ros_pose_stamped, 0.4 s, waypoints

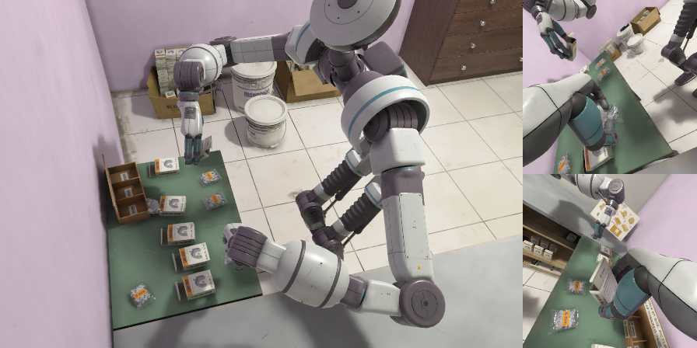R 585 -67 984, 9 9 -99, 26 96 11, 62, tips 22 18 154, 29 101 155, 6 101 154. L 554 299 889, 14 0 -99, 4 100 0, 14, tips 24 -34 133, 26 -82 134, 8 -54 91. Base. Camera 727 979 2036, -23 -63 -74, -95 31 3
right_pose: {position: {x: 0.5851, y: -0.0666, z: 0.9841}, orientation: {x: 0.135, y: 0.989, z: 0.049, w: 0.037}}
right_gripper: {position: 0.0621}
right_thumb: {thumb_x: 0.0219, thumb_y: 0.0182, thumb_z: 0.1536}
right_index: {index_x: 0.0290, index_y: 0.1006, index_z: 0.1546}
right_middle: {middle_x: 0.0062, middle_y: 0.1009, middle_z: 0.1539}
left_pose: {position: {x: 0.5539, y: 0.2993, z: 0.8889}, orientation: {x: 0.022, y: 0.997, z: -0.001, w: 0.070}}
left_gripper: {position: 0.0136}
left_thumb: {thumb_x: 0.0238, thumb_y: -0.0341, thumb_z: 0.1328}
left_index: {index_x: 0.0258, index_y: -0.0818, index_z: 0.1345}
left_middle: {middle_x: 0.0084, middle_y: -0.0543, middle_z: 0.0914}
base: {forward: 0.0000, left: 0.0000, turn_left: 0.000}

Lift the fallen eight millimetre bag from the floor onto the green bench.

right_pose: {position: {x: 0.5753, y: -0.0186, z: 0.9712}, orientation: {x: 0.212, y: 0.969, z: 0.088, w: -0.093}}
right_gripper: {position: 0.0472}
right_thumb: {thumb_x: 0.0225, thumb_y: 0.0312, thumb_z: 0.1524}
right_index: {index_x: 0.0296, index_y: 0.0936, index_z: 0.1540}
right_middle: {middle_x: 0.0063, middle_y: 0.0951, middle_z: 0.1529}
left_pose: {position: {x: 0.5436, y: 0.3037, z: 0.8243}, orientation: {x: 0.022, y: 0.997, z: 0.001, w: 0.068}}
left_gripper: {position: 0.0127}
left_thumb: {thumb_x: 0.0237, thumb_y: -0.0342, thumb_z: 0.1328}
left_index: {index_x: 0.0259, index_y: -0.0814, index_z: 0.1343}
left_middle: {middle_x: 0.0084, middle_y: -0.0543, middle_z: 0.0915}
base: {forward: -0.0001, left: -0.0002, turn_left: 0.001}
